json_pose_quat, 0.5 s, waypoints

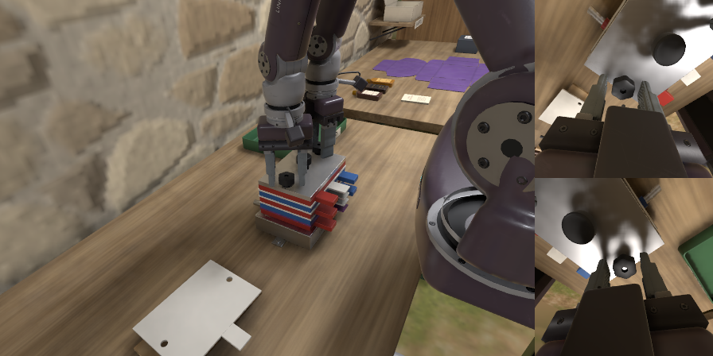R 393 -122 962, -1 0 -100, 87 -49 -1, 47. L 392 23 964, -1 0 -100, -86 -51 0, 47. Base. Camera 109 478 1324, 49 -67 -56, -83 -55 -6
{"right": {"position": [0.393, -0.122, 0.962], "rotation": [0.003, -0.864, -0.503, 0.004], "gripper": 0.047}, "left": {"position": [0.392, 0.023, 0.964], "rotation": [0.000, 0.869, -0.495, -0.003], "gripper": 0.047}, "base": [0.000, 0.000, 0.000]}

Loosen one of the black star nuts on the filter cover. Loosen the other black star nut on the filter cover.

{"right": {"position": [0.394, -0.122, 0.963], "rotation": [0.001, -0.864, -0.504, 0.004], "gripper": 0.022}, "left": {"rotation": [0.000, 0.869, -0.495, -0.004], "gripper": 0.022}}
